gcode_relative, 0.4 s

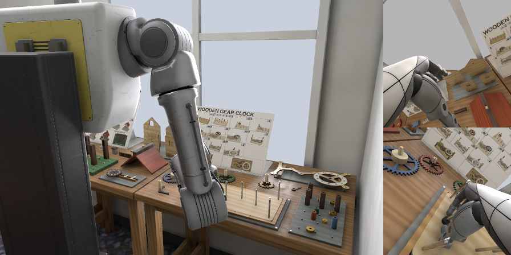R 464 -212 13, 0 0 -100, 100 -9 0, 13, tips 16 31 122, 18 71 123, 7 47 71, -11 46 63. L 649 203 370, 0 0 -100, -100 0 0, 104, tips 9 10 133, 25 -112 135, 6 -113 135, -11 -113 131. Base. Camera -565 -525 607, 90 32 -29, 33 -94 -2

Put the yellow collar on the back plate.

T1 G91 G1 X-0.1 Y0.5 Z2.4 A0.0 B0.0 C0.0 S14.7
T1 M100 (middle) 0.0 0.6 5.5
T1 M100 (ring) 0.0 -2.1 4.0
